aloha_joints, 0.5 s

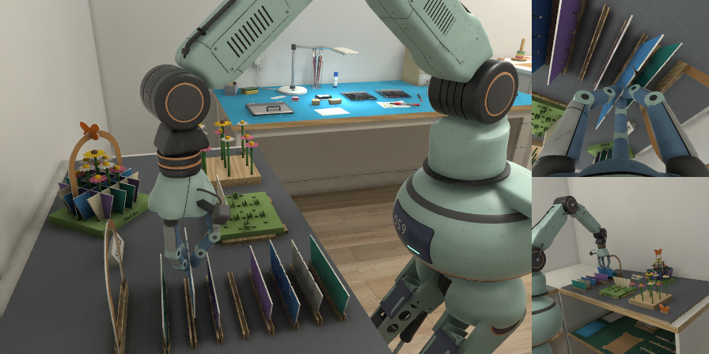R joints -15 37 84 -3 51 17, 541 145 102, 1 0 -100, 100 -1 1, 0, tips 0 -8 146, 5 4 146, -5 4 146. Torso joints 277. Base. Camera 558 696 486, -22 -88 -41, -97 24 0
[-0.255, 0.648, 1.473, -0.045, 0.883, 0.290, 0.00, 0.000, -0.008, 0.146, 0.005, 0.004, 0.146, -0.005, 0.004, 0.146, 0.277, 0.000, 0.000, 0.000]

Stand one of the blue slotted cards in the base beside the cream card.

[-0.101, 0.446, 1.685, -0.018, 0.872, 0.121, 0.15, 0.000, 0.014, 0.133, -0.019, -0.011, 0.125, 0.019, -0.011, 0.126, 0.277, 0.000, 0.000, 0.000]
